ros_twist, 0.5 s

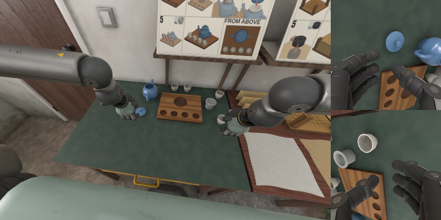R 449 -226 921, 42 0 -91, -91 -1 -42, 20, tips 0 -20 145, 23 18 147, 0 18 146, -23 18 147. L 474 215 919, 42 1 -91, 91 1 42, 20, tips 0 19 145, 23 -18 147, 0 -18 147, -23 -18 147. Base. Camera 130 10 1383, 62 8 -78, 13 -99 0

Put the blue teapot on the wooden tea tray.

right_twist: {linear: {x: -0.001, y: 0.000, z: 0.000}, angular: {x: 0.00, y: 0.00, z: 0.00}}
right_gripper: {position: 0.020}
right_thumb: {thumb_x: 0.000, thumb_y: 0.000, thumb_z: 0.000}
right_index: {index_x: 0.000, index_y: 0.000, index_z: 0.000}
right_middle: {middle_x: 0.000, middle_y: 0.000, middle_z: 0.000}
right_ring: {ring_x: 0.000, ring_y: 0.000, ring_z: 0.000}
left_twist: {linear: {x: 0.019, y: 0.013, z: 0.017}, angular: {x: 0.09, y: -0.08, z: -0.31}}
left_gripper: {position: 0.047}
left_thumb: {thumb_x: 0.000, thumb_y: 0.032, thumb_z: 0.001}
left_index: {index_x: 0.000, index_y: -0.032, index_z: -0.001}
left_middle: {middle_x: 0.000, middle_y: -0.031, middle_z: 0.001}
left_ring: {ring_x: 0.000, ring_y: -0.032, ring_z: -0.002}
cmd_vel: {linear: {x: 0.000, y: 0.000}, angular: {z: 0.000}}
